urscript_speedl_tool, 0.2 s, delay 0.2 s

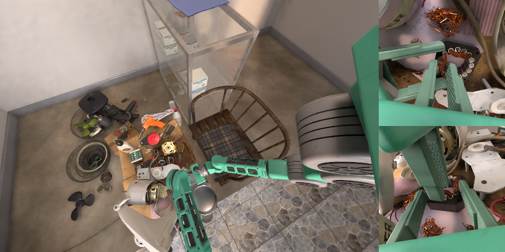R -49 822 13, -88 27 -39, -40 0 92, 59. L -47 822 13, 1 100 -1, -100 1 -5, 18. Base. Camera 857, 0 91 42, 100 0 0

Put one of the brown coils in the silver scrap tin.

speedl(in_tool([0.001, 0.012, 0.012, -0.07, -0.15, 0.01]), a=5) # right
rq_move(111) # right
speedl(in_tool([0.003, -0.001, 0.016, 0.60, 0.28, 0.08]), a=5) # left
rq_move(211) # left
set_base([0.000, 0.000, 0.00])
